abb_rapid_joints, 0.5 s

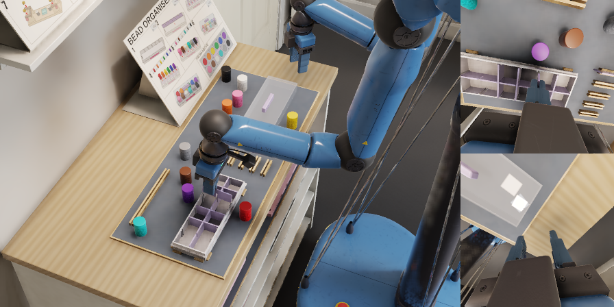R joints 0 -4 112 0 -108 -45, 404 -216 81, 0 0 -100, 70 -71 0, 46. L joints 18 2 104 1 -101 -18, 446 328 74, 9 0 -100, 0 -100 0, 2. Torso joints 763. Base. Camera -40 1305 1344, 28 -63 -72, -92 -40 -1
T_ROB_R: MoveAbsJ [0.0,-4.2,112.0,-0.1,-108.0,-44.7], vmax, fine, tool0;
T_ROB_R: g_MoveTo 46.1;
T_ROB_L: MoveAbsJ [17.9,1.6,104.3,1.5,-100.7,-17.6], vmax, fine, tool0;
T_ROB_L: g_MoveTo 2.0;
Set_torso [762.7];
Set_base [0.0,0.0,0.0];

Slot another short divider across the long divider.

T_ROB_L: MoveAbsJ [18.0,2.1,101.4,1.5,-100.0,-17.7], vmax, fine, tool0;
T_ROB_L: g_MoveTo 0.0;
